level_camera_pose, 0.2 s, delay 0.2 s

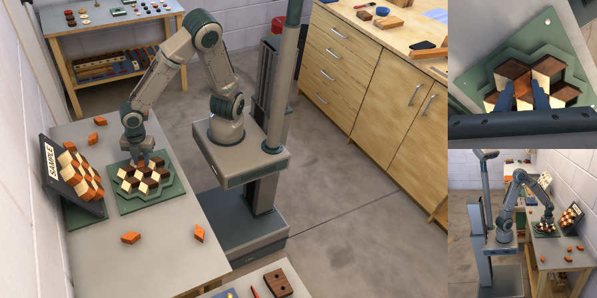R -288 939 862, 0 100 0, 100 0 -9, 30. Base. Camera 993, 1 71 70, 100 -2 0
R428735465500600500600500491030 B500500500

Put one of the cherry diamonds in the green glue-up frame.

R428735466500600499600500491045
